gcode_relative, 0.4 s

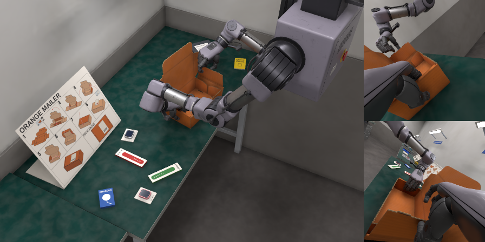R 487 -153 922, 10 26 -96, 35 89 28, 29, tips 15 16 108, 24 77 109, 5 44 75, -11 40 66, -27 37 60. L 479 74 815, -4 -21 -98, 21 96 -21, 4, tips 15 -40 123, 22 -60 125, 5 -58 124, -12 -56 122, -30 -56 109. Base. Camera -282 1145 2112, 40 -58 -71, -82 -57 0

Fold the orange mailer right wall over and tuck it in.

T1 G91 G1 X-6.1 Y-64.5 Z-5.1 A0.7 B-0.2 C5.8 S29.1
T2 G91 G1 X0.0 Y0.0 Z0.0 A0.0 B0.0 C0.0 S0.0
